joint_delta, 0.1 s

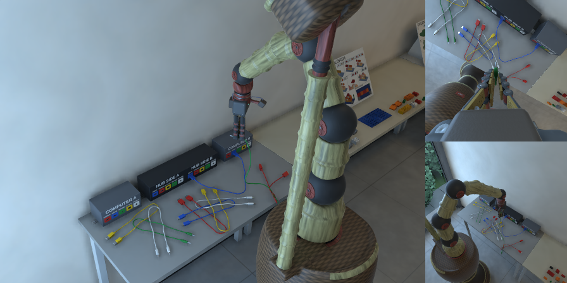R joints 6 3 27 104 -1 47 -44, 520 -53 358, 0 -1 -100, 63 -78 1, 9. Torso joints 341. Base. Camera -592 879 1423, 65 -46 -61, -57 -82 3

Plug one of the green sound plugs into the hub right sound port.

R480534517485508461595492 B500500500
